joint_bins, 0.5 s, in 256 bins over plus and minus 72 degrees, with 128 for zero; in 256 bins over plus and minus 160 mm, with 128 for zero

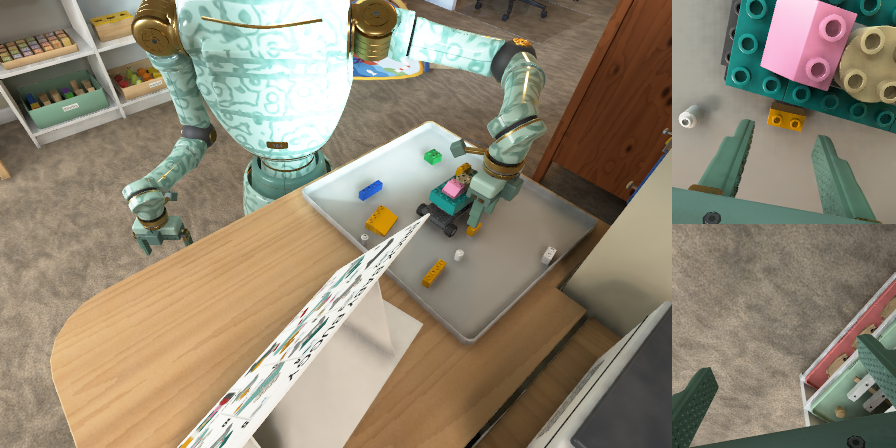R joints 5 -2 11 111 137 124 125, 372 -294 559, 0 0 -100, 0 100 0, 110. L joints 77 79 -58 102 124 -116 105, 481 464 842, 0 0 -100, -71 71 0, 46. Torso joints 182. Base. Camera 1057 169 1440, -67 0 -74, -2 100 1

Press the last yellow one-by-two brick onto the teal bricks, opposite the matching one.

128 128 128 128 128 128 128 255 125 128 127 128 125 132 125 108 128 128 128 128
